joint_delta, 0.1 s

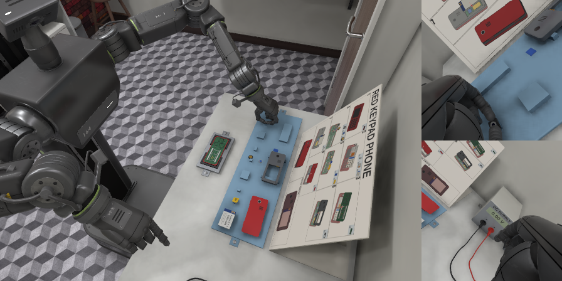R joints -13 122 26 120 95 -56 49, 474 -286 239, 0 0 -100, 100 0 0, 61, tips 13 -11 103, 13 89 104, 5 37 63, -9 34 56, -18 33 50. L joints 103 52 -123 98 60 -43 63, 592 261 13, 0 0 -100, -100 2 0, 2, tips 14 -27 91, 16 -47 91, 5 -37 58, -8 -35 52, -18 -33 47. Torso joints 610. Camera 702 -399 760, -28 55 -78, 93 37 -7

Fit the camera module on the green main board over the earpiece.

R501499500500500500500501t500500500i500500500m500500500r500500500l500500500 L523509509545499463518499t500498499i500502499m500500501r500500500l500500500
